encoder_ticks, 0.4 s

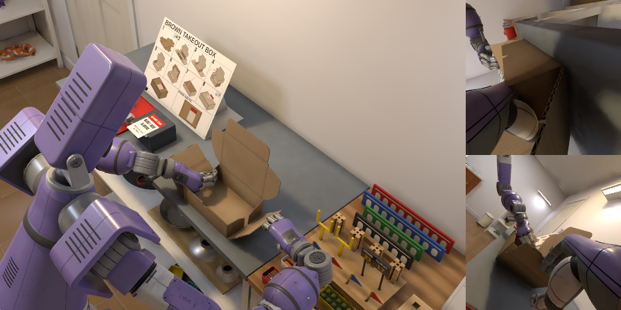R joints 55 54 -34 76 133 -71 -97, 499 -233 82, 23 55 -80, 3 82 57, 41, tips 14 19 125, 21 75 125, 4 74 125, -12 75 122. L joints 49 49 -57 115 7 -26 -36, 526 94 42, 93 5 -37, -1 99 10, 0, tips 16 -43 124, 19 -55 125, 5 -53 125, -13 -52 122. Torso joints 469. Base. Camera -172 -847 1272, 46 55 -69, 77 -63 1
2670,2668,1660,2914,3564,1240,941,41,14,19,125,21,75,125,4,74,125,-12,75,122,2604,2604,1398,3360,2131,1749,1640,0,16,-43,124,19,-55,125,5,-53,125,-13,-52,122,469,0,0,2048

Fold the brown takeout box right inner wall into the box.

2814,2698,1548,3054,3385,1272,1154,42,15,19,125,21,75,125,4,75,126,-12,75,121,2590,2596,1405,3340,2110,1767,1639,1,20,-74,108,19,-37,117,5,-41,118,-12,-49,120,470,0,0,2048
